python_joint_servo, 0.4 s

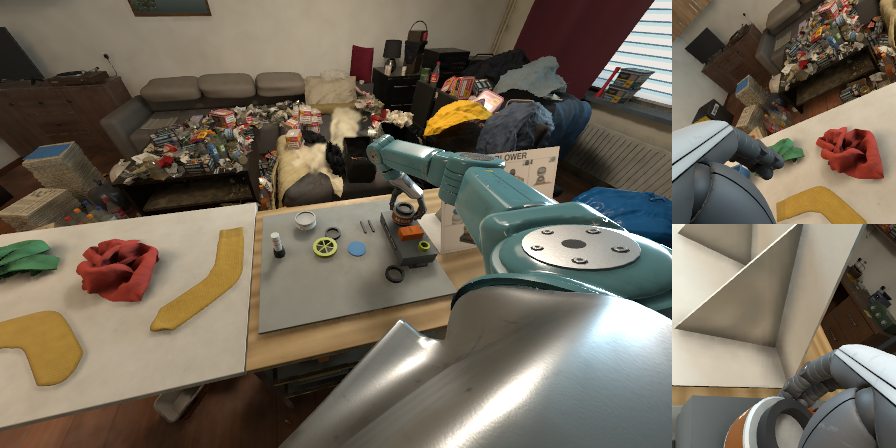R joints 64 59 -67 51 63 -112 153, 374 -603 99, 0 -1 -100, -96 -28 1, 65, tips 11 5 124, 22 84 125, 5 86 125. L joints 125 50 -73 100 89 -103 50, 450 250 526, 0 0 -100, -100 0 0, 96, tips 15 12 123, 21 -106 124, 4 -106 125. Torso joints 384. Head -42 45. Camera 105 -54 594, 53 -47 -70, -67 -75 0
right.servo_j([1.123, 1.025, -1.170, 0.895, 1.101, -1.950, 2.662])
right.gripper.move(0.065)
right.move_thumb(0.011, 0.005, 0.124)
right.move_index(0.022, 0.084, 0.125)
right.move_middle(0.005, 0.086, 0.125)
left.servo_j([2.187, 0.870, -1.271, 1.752, 1.547, -1.802, 0.870])
left.gripper.move(0.096)
left.move_thumb(0.015, 0.012, 0.123)
left.move_index(0.021, -0.106, 0.124)
left.move_middle(0.004, -0.106, 0.125)
torso.move(0.384)
head.move(-0.728, 0.777)

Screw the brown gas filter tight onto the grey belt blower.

right.servo_j([1.128, 1.033, -1.167, 0.908, 1.108, -1.964, 2.669])
right.gripper.move(0.078)
right.move_thumb(0.013, -0.003, 0.124)
right.move_index(0.022, 0.094, 0.125)
right.move_middle(0.005, 0.095, 0.125)
head.move(-0.727, 0.777)
